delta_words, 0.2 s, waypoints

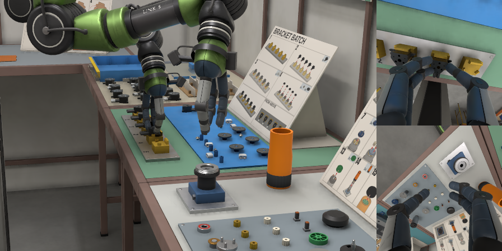R 45 318 1119, 0 100 0, 32 0 95, 38, tips 0 -28 145, 12 27 147, -12 27 147. L -80 460 1564, -1 100 2, 34 2 -94, 23, tips 0 21 145, 12 -21 146, -12 -17 146. Base. Camera 1311, 0 28 96, 100 -2 0

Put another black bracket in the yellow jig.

R right 0 open 1t500500500i500500500m500500500 L down 1 tipaway 0 close 14t500496499i500505499m500505498 B500500500
